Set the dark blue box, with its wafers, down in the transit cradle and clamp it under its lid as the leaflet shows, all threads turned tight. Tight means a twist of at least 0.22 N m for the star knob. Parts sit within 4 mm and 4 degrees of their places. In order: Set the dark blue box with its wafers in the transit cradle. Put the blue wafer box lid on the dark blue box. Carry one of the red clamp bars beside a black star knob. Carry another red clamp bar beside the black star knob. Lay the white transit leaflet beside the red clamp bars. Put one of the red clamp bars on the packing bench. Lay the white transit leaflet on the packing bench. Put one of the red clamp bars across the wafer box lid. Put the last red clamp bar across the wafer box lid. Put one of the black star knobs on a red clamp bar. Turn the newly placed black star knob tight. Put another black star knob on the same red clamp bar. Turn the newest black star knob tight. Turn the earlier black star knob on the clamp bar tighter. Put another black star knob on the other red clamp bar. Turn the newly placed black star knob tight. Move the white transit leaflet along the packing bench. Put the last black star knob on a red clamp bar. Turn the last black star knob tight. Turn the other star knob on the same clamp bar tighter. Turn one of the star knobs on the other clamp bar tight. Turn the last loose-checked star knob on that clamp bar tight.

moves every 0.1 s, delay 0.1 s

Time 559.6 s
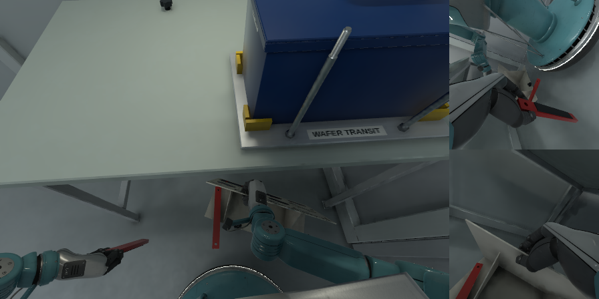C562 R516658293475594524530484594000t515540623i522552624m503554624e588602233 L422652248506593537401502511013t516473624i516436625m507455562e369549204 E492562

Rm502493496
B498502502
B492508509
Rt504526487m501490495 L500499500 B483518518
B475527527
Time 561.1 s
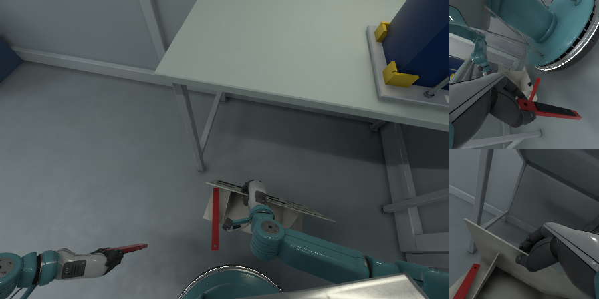C562 R517658293476594524531484594000t515540623i522552624m505554624e587602233 L422652248506593537401502511013t516473624i516436625m507455562e368549202 E492562

B491510510
hold
hold
hold
hold
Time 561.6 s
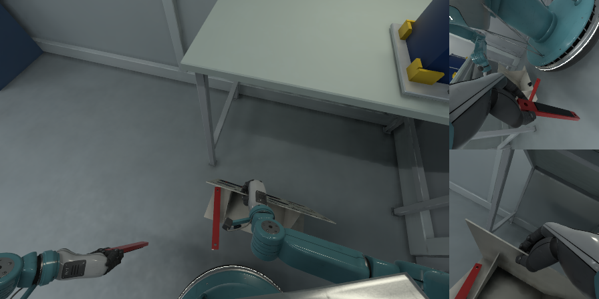C562 R517659293475594524531484594000t515540623i522552624m505554624e588602233 L422652248506593537401502511013t516473624i516436625m507455562e369549204 E492562

hold
R500498500
R500496500 L500497500
R500492500t506527487i498487494e499495495 L500493500e500494498
R501487500e498490492 L500488501e501491496
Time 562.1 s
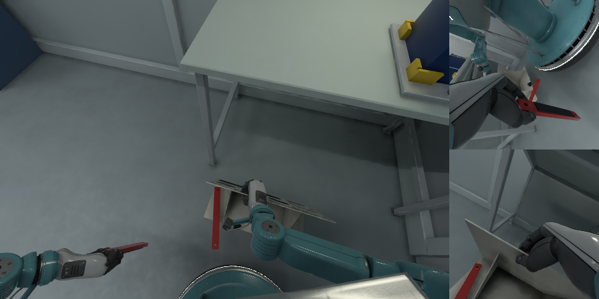C562 R516658293475594524530484594000t515540623i522552624m505554624e588602233 L422652248506593537401502511013t516473624i516436625m507455562e369548204 E492562

R500483500e497485492 L500484500501500500500e502488494
R500481500500500500500e497482493 L500482500e502485493
R500477500e498480493 L500478500e502482493
R500473500e499479493 L500474500e501478493
R500471500500500500500e499479493 L500472499e501476493
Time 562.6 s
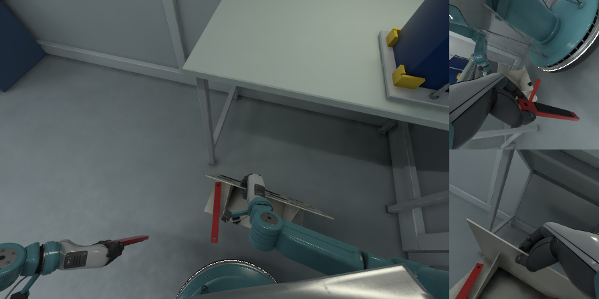C562 R516658298475594524530484594000t516540623i522552624m505554624e586603234 L421652254506592538401502511013t516473624i516436625m507455562e369550206 E492562

R500472500e499479494 L500474499e501478493
R500476499e499479495 L500477500e502481493
R500478500500500500500e499479496 L500479500e502483494
R500477500e499479496 L500478500e502482494
R500478500e499479496 L500479500501500500500e502483494
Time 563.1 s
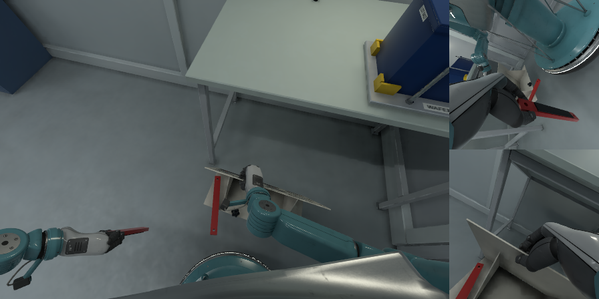C562 R515657305475594525530483594000t516540623i522552624m505554624e584604238 L420651260506592538401502511013t516473624i516436625m507455562e369551209 E492562

R501478499e499479496 L500479500e502482494
R500478499e499479496 L500479499e502483494
R500476500e499479497 L500477500e502481494
R500477500e499479497 L500478500e502482494
R500478500e499479497 L500479500e502483495
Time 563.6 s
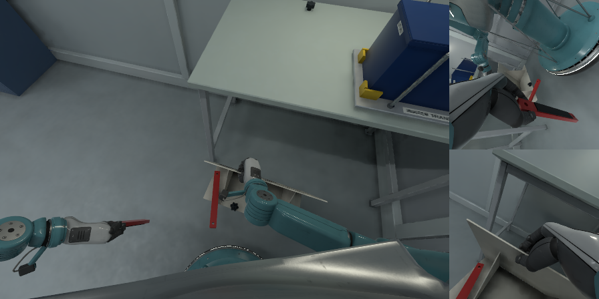C562 R514658311475594525530483594000t516540623i522552624m505554624e582604242 L419651266506592538401502511013t516473624i516436625m507455562e369554212 E492562

R500479499e499479497 L500480500e502483495
R500479500e499479497 L500479500e502483495
R500479500e499479496 L500479499e502483495
R500477500e499479496 L500478499e502482495
R501477499e499478497 L500478500e502482495
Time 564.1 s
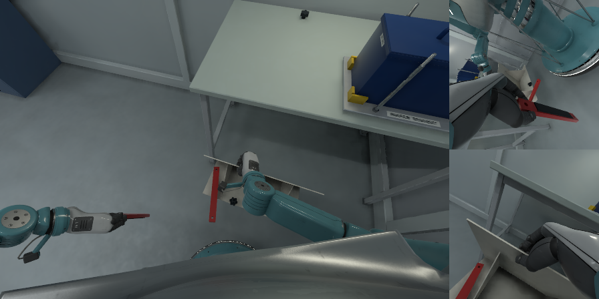C562 R513658318475594525530483594000t516540623i522552624m505554624e580604247 L418652273506592538401502511013t516473624i516436625m507455562e370555215 E492562

R501477499e499478497 L500478500e502482496
R500478499e499478497 L500479499e502482496
R500478500e499478497 L500479499e502482496
R500478500e499478497 L500479499e502482496
R500478499e499478497 L500479500e502482496
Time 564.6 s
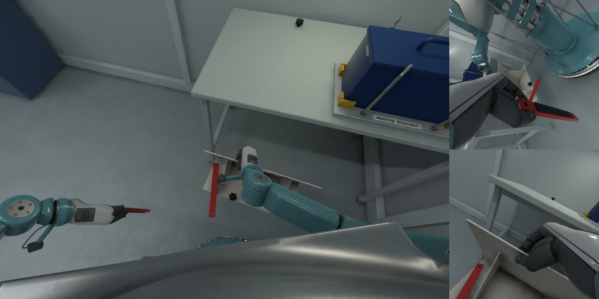C562 R512659323476594525530483594000t516540623i522552624m505554624e578604250 L418653278506592538401502511013t516473624i516436625m507455562e370557219 E492562

R500477499e499478497 L500478500e502481496
R500477499e499478497 L500477500499500500500e502481496
R500477500e498478497 L500478499e502481497
R500478500e498478497 L500479499e502481497
R501478500e498478497 L501478499e502481497
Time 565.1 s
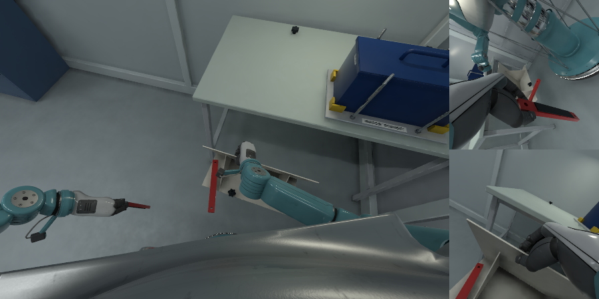C562 R511659327475594525530483594000t516540623i522552624m505554624e577605253 L417653282506593537401502510013t516473624i516436625m507455562e370560222 E492562

R501478499499500500500e498478497 L501479500e502482497
R500480499e498478497 L500481500e503483497
R500484499e497479497 L499485500e504485498
R500488499e497485497 L500488499e503489498
R500492499e498492497 L500493499
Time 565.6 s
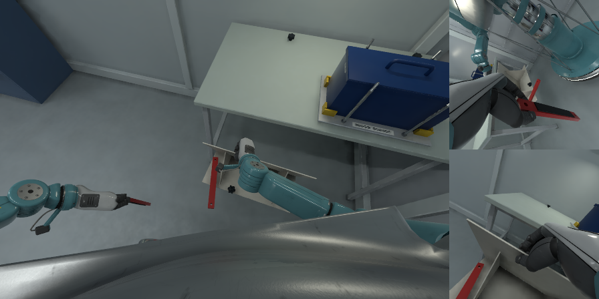C562 R511661331476594524530484594000t516540623i522552624m505554624e575605256 L416655287506593537401502510013t516473624i516436625m507455562e371563224 E492562

hold
hold
L500498500
R501496500 L500496500
R500493500e500496499 L500494500e500495499
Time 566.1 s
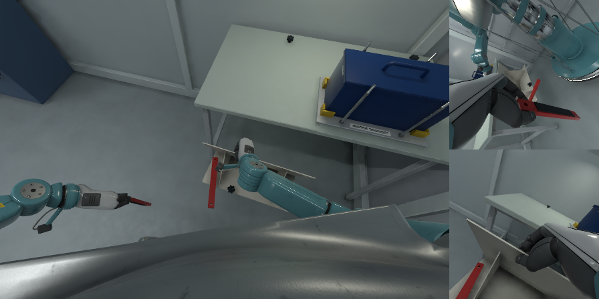C562 R511662332476594524530484594000t516540623i522552624m505554624e574606256 L416656287506593537401502510013t516473624i516436625m507455562e372564225 E492562

R500489500e499491498 L500490500e501492499
R500485500t506527486i498486493e498487498 L500486500e501488498
R500481500e499483498 L500482500t502483495e501484498
R500477500e499480498 L500478500e501481498
R500474500e499478497 L500475500e501478497
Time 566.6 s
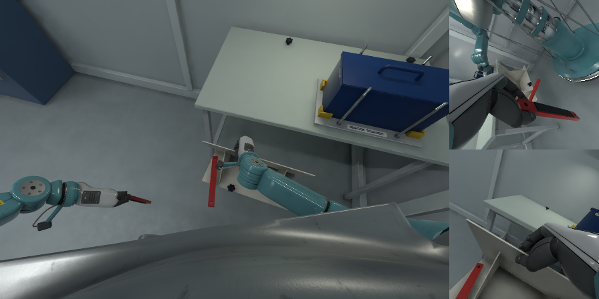C562 R510661334476594524530484594000t516540623i522552624m505554624e573606257 L416655289506593537401502511013t516473624i516436625m507455562e372564226 E492562

R500472499e500478497 L500472499e500476497
R500474499e500478498 L500475499e500478497
R500475500e500478499 L500477500e501479498
R500477500e500478499 L500478500e501480498
R500478500e499478498 L500479500e501480498
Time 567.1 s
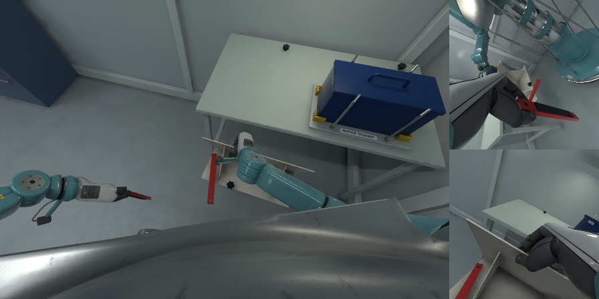C562 R510660337476594524530484594000t516540623i522552624m505554624e572604259 L415653292506593537401502510013t517473624i516436625m507455562e372563228 E492562

R501478499e499478498 L500479499e501480498
R501477499e500478498 L500477499e501479498
R500476500e500478499 L500476500e501479498
R500477500e499478499 L500478500e501480499
R500477500e500478499 L500478500e501479499
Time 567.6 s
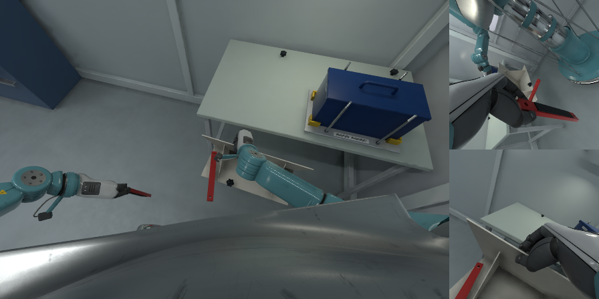C562 R509660339476594524530484594000t516540623i522552624m505554624e571604260 L415653295506593537401502510013t517473624i516436625m507455562e372564229 E492562

R500478499e500478499 L500478500e501479499
R500478499e499478499 L501479499e501480499
R500477499e500478499 L500478499e501479499
R500477500e500478499 L500478499e501479499
R500476500e500478499 L500477500e501479499
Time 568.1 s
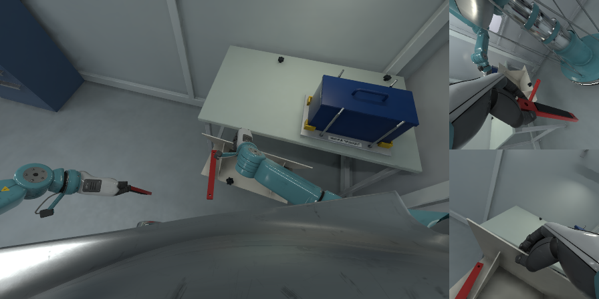C562 R509660341476594524530484594000t516540623i522552624m505554624e571605261 L415654296506593537401502511013t517473624i516436625m507455562e372565230 E492562

R500476500e500478499 L500477500e500479499
R500477499e500479499 L500478500e501479499
R500478499e500479499 L500479500e500479499
R500479500e499479499 L500480499e501480500
R500478500e499479499 L500478499e500479499
